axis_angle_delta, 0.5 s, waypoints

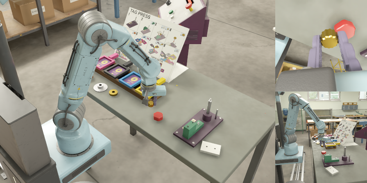R 381 -148 69, 0 0 -100, 73 -68 0, 26. Base. Camera -394 -836 952, 56 55 -62, 70 -72 0

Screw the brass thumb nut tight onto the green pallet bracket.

position: 6.0 -18.0 2.9; rotation: 0.01 0.00 1.00 9.4; gripper: 1.6
base: 0.0 0.0 0.0
